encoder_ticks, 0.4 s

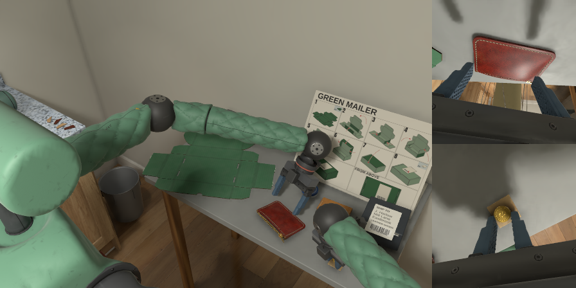R joints 66 66 -83 124 61 -80 78, 643 -336 20, 20 -6 -98, -31 -95 0, 23. L joints 82 8 -96 75 108 -102 49, 731 -127 59, -50 18 -85, -34 -94 0, 92. Torso joints 691. Base. Camera -44 -540 1007, 58 52 -63, 62 -78 -7
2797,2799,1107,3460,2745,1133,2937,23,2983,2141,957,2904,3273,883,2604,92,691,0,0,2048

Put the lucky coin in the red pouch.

2808,2787,1116,3473,2756,1108,2954,19,2978,2141,956,2901,3270,886,2603,92,691,0,0,2048
